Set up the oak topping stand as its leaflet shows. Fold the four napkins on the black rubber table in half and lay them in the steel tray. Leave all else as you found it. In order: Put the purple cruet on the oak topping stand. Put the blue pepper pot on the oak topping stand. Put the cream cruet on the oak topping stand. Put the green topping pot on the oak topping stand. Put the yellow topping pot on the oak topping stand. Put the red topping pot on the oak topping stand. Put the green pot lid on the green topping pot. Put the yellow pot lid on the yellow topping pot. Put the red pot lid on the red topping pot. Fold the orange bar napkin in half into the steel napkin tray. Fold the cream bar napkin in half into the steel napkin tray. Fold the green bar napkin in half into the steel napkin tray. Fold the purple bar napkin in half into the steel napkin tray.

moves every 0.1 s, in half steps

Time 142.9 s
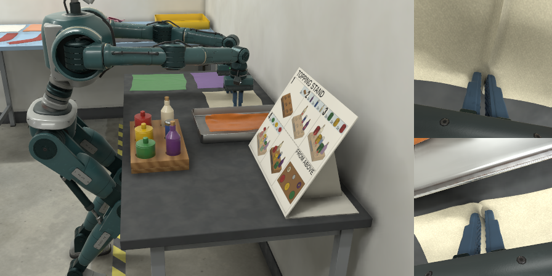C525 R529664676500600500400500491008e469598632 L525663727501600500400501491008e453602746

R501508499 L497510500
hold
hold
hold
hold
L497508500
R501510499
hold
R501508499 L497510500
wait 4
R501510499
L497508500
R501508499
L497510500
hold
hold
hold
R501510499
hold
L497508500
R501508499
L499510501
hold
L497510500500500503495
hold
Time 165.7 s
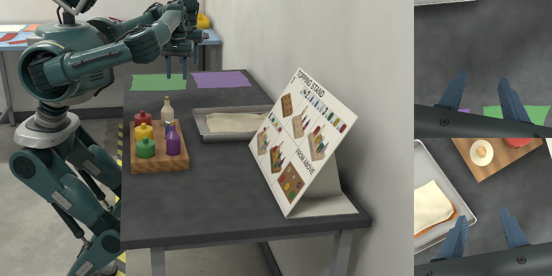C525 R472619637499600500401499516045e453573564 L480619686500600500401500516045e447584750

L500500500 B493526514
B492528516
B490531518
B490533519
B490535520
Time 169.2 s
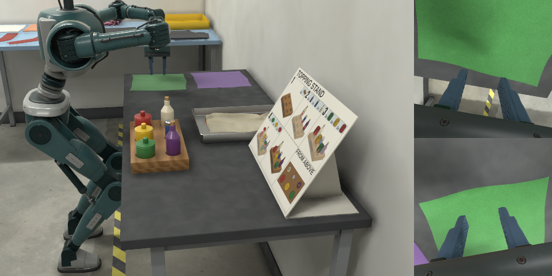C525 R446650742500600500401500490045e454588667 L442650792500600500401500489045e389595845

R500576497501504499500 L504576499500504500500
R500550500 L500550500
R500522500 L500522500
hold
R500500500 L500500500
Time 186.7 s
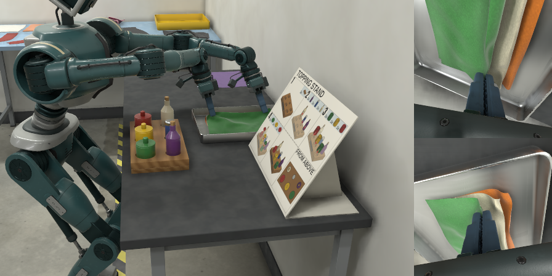C525 R504655637527596491489513599002e455590577 L552655644536588471498532595002e474604708

R498504507499500499500 L500506506
L500502503
R500500500
hold
R500500500500500500528 L500500500501500499528
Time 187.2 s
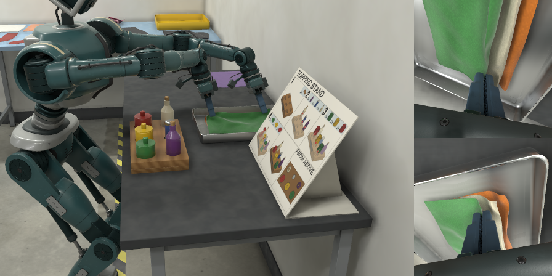C525 R504656639528596490489514598002e455590578 L552655645536588471498532595002e474605709

R500500503501500501500 L500500503
R500500506503500500500 L498498504
R498498510506498500500 L500498508
R497496511507498502500 L498498510
R500496511507498502500 L498496513
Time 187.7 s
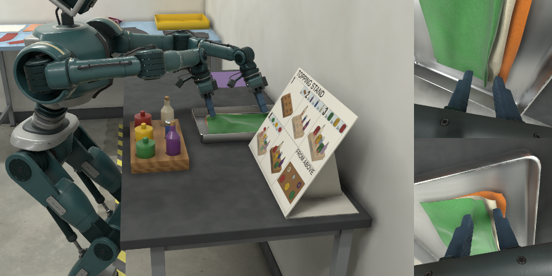C525 R504655640527596493488510599030e455590577 L552655647537588471498532595030e474604710

R500494511507498502500 L498494513
R498486510507498502500 L498486510
R498478510508498500500 L497476508
R498466510508498500500 L498466507
R500458508506498500515 L500460508499500501515
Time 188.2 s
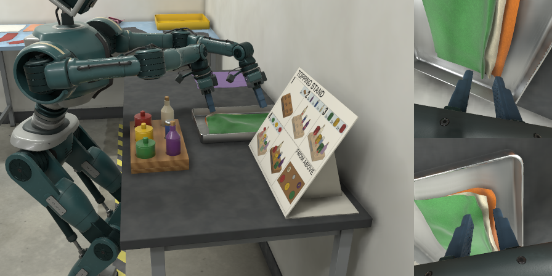C525 R503650643526597501486503599030e455589576 L551650650537588471498532595030e473603713

R500458506504498502500 L498458507e498474507
R498464504504500502500 L498462504500500500500e498480504
R499470499503498500500 L499470501500498500500e500484503
R499478493500494500500 L499480499501496501500
R501482483500492503500 L497480500503490503500
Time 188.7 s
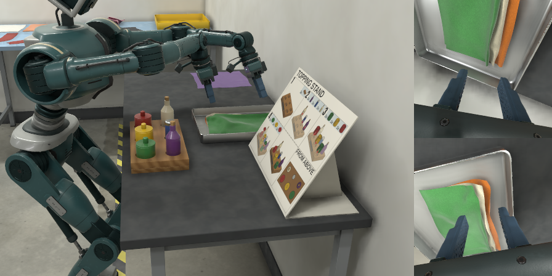C525 R503642643525597504484500599045e455585574 L551642651537589472496532595045e473598714

R500478476500488503500 L496478498504486504500
R499480469500482503500 L494480497504482507500
R502482463498478504500 L493482495504478507500
R503482456498476507500 L490482495505474509500
R501482453498474507500 L486484497507470510500
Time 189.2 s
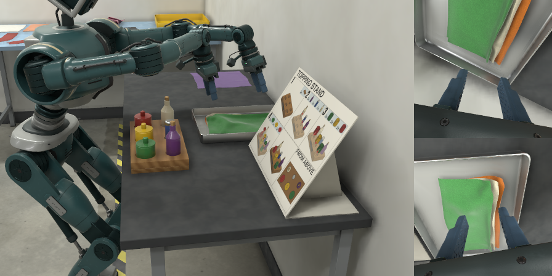C525 R503636634520598507467500595045e454584565 L549636650535592481477528593045e474594710

R502484449497472506500 L485482495505468512500
R505484446497470506500 L482484492504468513500
R508484444497468506500 L479484492504466513500
R510486442495466507500 L478484491504464513500
R510486442495466507500 L476486489502464514500
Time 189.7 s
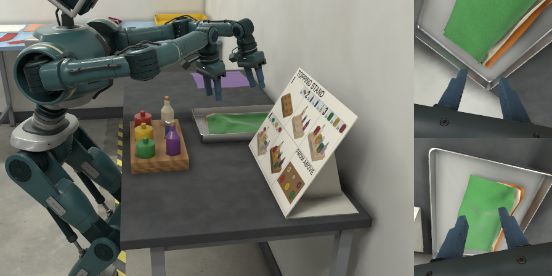C525 R505632620512599509442500581045e453583555 L544632648528596495446520582045e476589703

R512486443495466507500 L476486489501464516500
R514486444494466505500 L472486487501464516500
R515488445493466504500 L471488486501466516500
R514488450493466504500 L471490486499468514500
R516490453496468504500 L472490485498468513500e504486480
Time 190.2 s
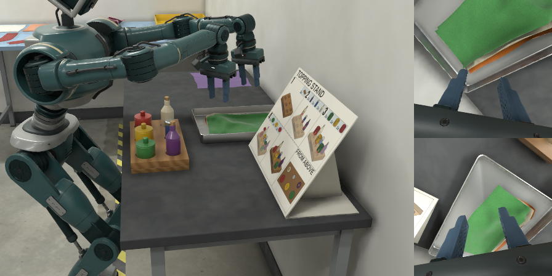C525 R508628605504600506419500559045e451583550 L537628645515599502421511560045e477587696

R516490455494470503500 L474490486498468513500
R515492460494472503500 L475492485498472513500
R516494464494476503500 L475494485497476511500
R514494471494478503500 L478494485495478510500
R511496476494482500500 L481494488497482508500
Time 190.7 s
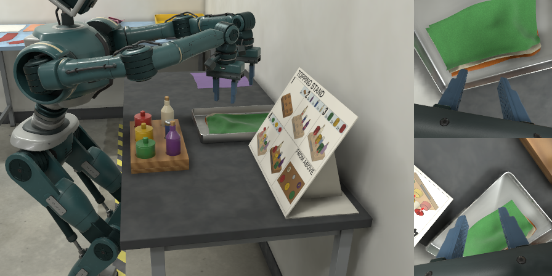C525 R512626595500600502407499538045e451582550 L531626641504600502407503538045e477585693

R509496481497486500500 L485496489497486506500
R508498485497490500500 L490498493498490504500
R505498493499494501500 L493500495500494503500
hold
R501500499500498500500
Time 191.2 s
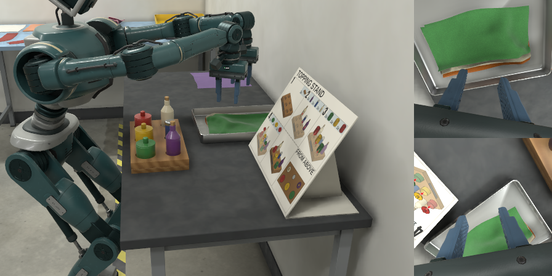C525 R514626591499600500405499530045e451582551 L528626639501600501405500530045e477585692

hold
R500500500
hold
B499503502
B498508505
B497514509
